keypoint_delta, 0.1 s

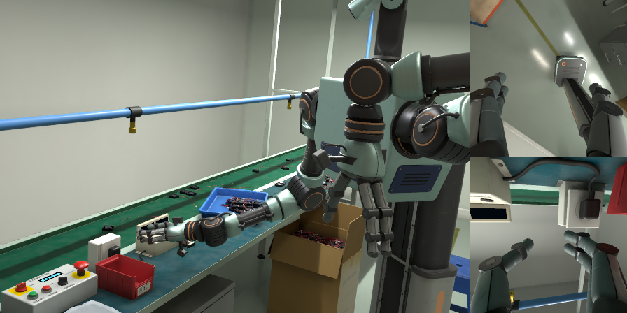R -242 570 1516, -92 18 34, -33 6 -94, 48, tips 0 -33 145, 12 32 147, -12 32 147. L 206 260 762, 0 100 0, -34 0 94, 126, tips 0 75 145, 12 -74 147, -12 -74 147. Camera 689, 1 20 98, 100 -7 0

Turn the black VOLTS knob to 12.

R504486520512544500498500500t500499500i500500500m500500500 L500500500
